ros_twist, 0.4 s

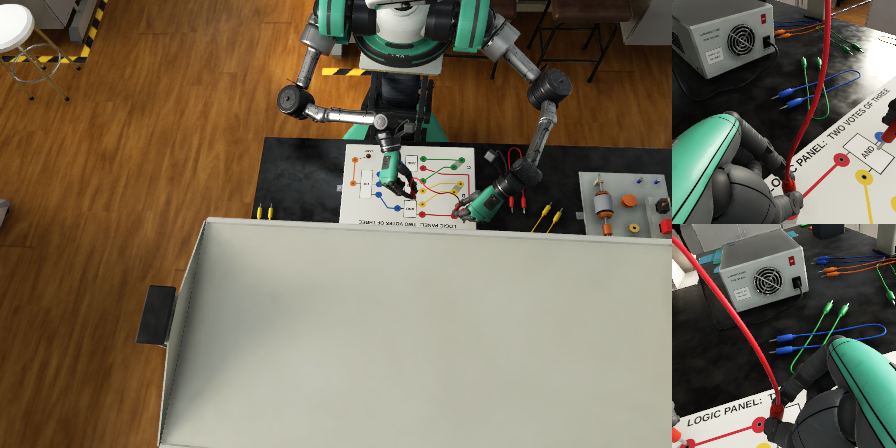R 580 95 112, 31 68 -67, 91 -42 0, 2, tips 16 33 124, 17 55 126, 7 45 62, -10 43 56, -22 42 51. L 603 232 95, -18 -54 -82, -94 33 -1, 1, tips 15 -35 124, 16 -57 125, 6 -45 63, -10 -43 56, -22 -42 51. Base. Camera 1227 91 1396, -37 -14 -92, -17 98 -8

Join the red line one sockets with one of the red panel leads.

right_twist: {linear: {x: 0.000, y: 0.000, z: 0.000}, angular: {x: 0.00, y: 0.00, z: 0.00}}
right_gripper: {position: 0.000}
right_thumb: {thumb_x: 0.000, thumb_y: 0.000, thumb_z: 0.000}
right_index: {index_x: 0.000, index_y: 0.000, index_z: 0.000}
right_middle: {middle_x: 0.000, middle_y: 0.000, middle_z: 0.000}
right_ring: {ring_x: 0.000, ring_y: 0.000, ring_z: 0.000}
right_little: {little_x: 0.000, little_y: 0.000, little_z: 0.000}
left_twist: {linear: {x: 0.000, y: 0.001, z: -0.012}, angular: {x: 0.13, y: -0.03, z: 0.00}}
left_gripper: {position: 0.000}
left_thumb: {thumb_x: 0.000, thumb_y: 0.000, thumb_z: 0.000}
left_index: {index_x: 0.000, index_y: 0.000, index_z: 0.000}
left_middle: {middle_x: 0.000, middle_y: 0.000, middle_z: 0.000}
left_ring: {ring_x: 0.000, ring_y: 0.000, ring_z: 0.000}
left_little: {little_x: 0.000, little_y: 0.000, little_z: 0.000}
cmd_vel: {linear: {x: 0.000, y: 0.000}, angular: {z: 0.000}}
